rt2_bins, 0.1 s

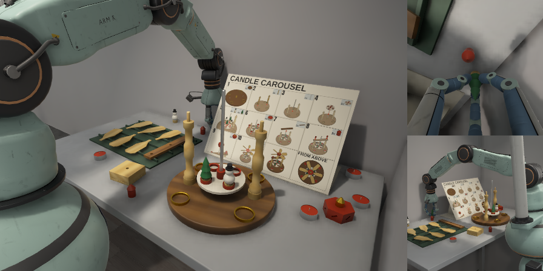R 654 48 34, 5 -8 -100, 100 0 5, 16, tips 0 -16 146, 14 8 146, -14 8 146. Base. Camera -151 -427 399, 77 50 -40, 55 -83 1

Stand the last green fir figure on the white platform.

0 128 128 133 128 128 128 254 128 128 128 128 128 128 128 128 128 128 128 128
